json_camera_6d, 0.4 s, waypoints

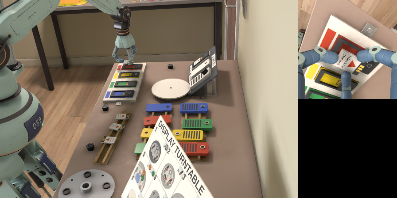R -106 -183 1753, 10 84 53, 99 -2 -15, 35, tips 0 -25 132, 23 12 133, -23 11 133. Base. Camera 803, -10 -84 -53
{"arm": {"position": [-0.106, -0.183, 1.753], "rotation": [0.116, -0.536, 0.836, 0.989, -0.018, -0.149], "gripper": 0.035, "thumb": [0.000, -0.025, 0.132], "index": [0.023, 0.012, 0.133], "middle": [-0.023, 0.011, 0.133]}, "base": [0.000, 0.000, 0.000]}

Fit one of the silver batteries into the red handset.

{"arm": {"position": [-0.103, -0.167, 1.763], "rotation": [0.108, -0.533, 0.839, 0.992, -0.001, -0.128], "gripper": 0.020, "thumb": [0.000, -0.024, 0.132], "index": [0.017, 0.010, 0.130], "middle": [-0.017, 0.010, 0.130]}, "base": [0.000, 0.000, 0.000]}
